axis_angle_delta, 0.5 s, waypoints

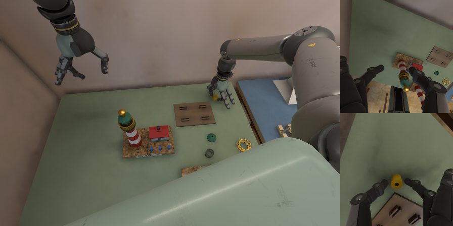R 555 -476 824, -3 -1 -100, -92 -40 4, 35, tips 0 -27 145, 23 101 130, 0 26 147, -23 101 131. L 585 75 1164, 0 1 -100, 0 -100 -1, 55, tips 0 37 145, 23 -102 129, 0 -36 147, -23 -103 129. Base. Head -21 57. Camera 121 -27 1531, 50 -19 -84, -36 -93 0

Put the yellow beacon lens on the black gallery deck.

right position: 0.0 0.0 0.0; rotation: 0.13 0.12 0.99 0.5; gripper: 2.0; thumb: 0.0 0.7 0.0; index: 0.0 0.1 -0.1; middle: 0.0 -0.9 0.0; ring: 0.0 0.3 -0.2
left position: 0.0 0.0 0.0; gripper: 5.6; thumb: 0.0 0.1 0.0; index: 0.0 0.0 0.0; middle: 0.0 0.0 0.0; ring: 0.0 0.1 0.1
base: 0.0 0.0 0.0
